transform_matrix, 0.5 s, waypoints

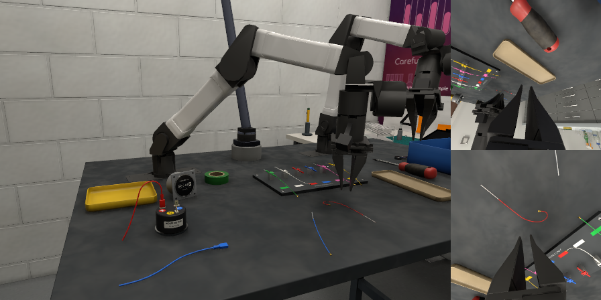R 429 -13 38, -5 5 -100, -71 -70 0, 15. L 398 269 115, 21 -47 -86, 92 38 1, 13. Camera 859 -524 252, -87 45 -22, 46 89 0
right matrix: 0.701 -0.712 -0.051 0.429 -0.710 -0.702 0.046 -0.013 -0.069 0.004 -0.998 0.038; gripper: 0.015
left matrix: -0.320 0.924 0.208 0.398 0.794 0.382 -0.473 0.269 -0.516 0.013 -0.856 0.115; gripper: 0.013

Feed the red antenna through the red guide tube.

right matrix: 0.893 -0.447 -0.049 0.447 -0.446 -0.895 0.023 -0.027 -0.054 0.001 -0.999 0.037
left matrix: -0.322 0.924 0.208 0.398 0.794 0.383 -0.472 0.269 -0.516 0.013 -0.857 0.115
